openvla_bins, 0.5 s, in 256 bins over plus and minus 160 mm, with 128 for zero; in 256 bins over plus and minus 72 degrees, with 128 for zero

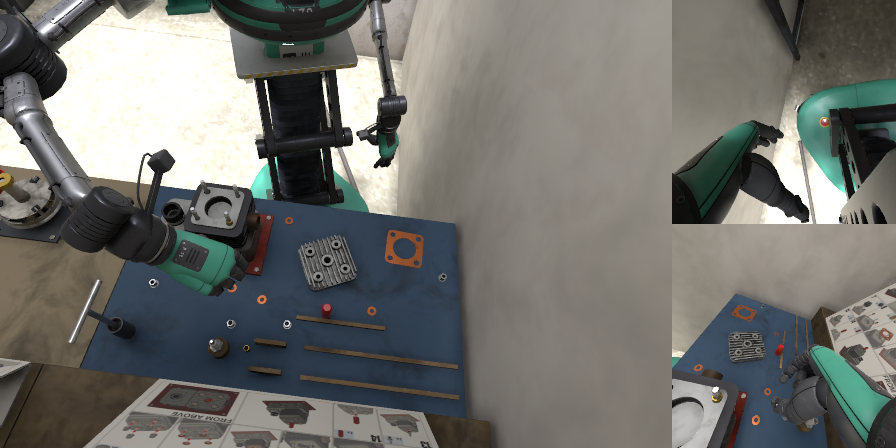R -182 68 616, 0 26 97, 93 34 -9, 11, tips 15 29 124, 15 65 125, 6 44 74, -10 40 66, -22 39 59. L 104 -236 1152, -44 -10 89, -53 -77 -35, 96, tips 15 12 123, 21 -106 124, 4 -106 125, -13 -107 122, -28 -104 102. Base. Camera 1522, 6 -48 -87

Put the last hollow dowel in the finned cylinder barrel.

138 221 143 109 132 151 29 128 128 128 128 128 128 128 128 128 128 128 128 128 128 128 128 128 128 128 128 128 255 128 128 128 128 128 128 128 128 128 128 128 128 128 128 128 128 128 128
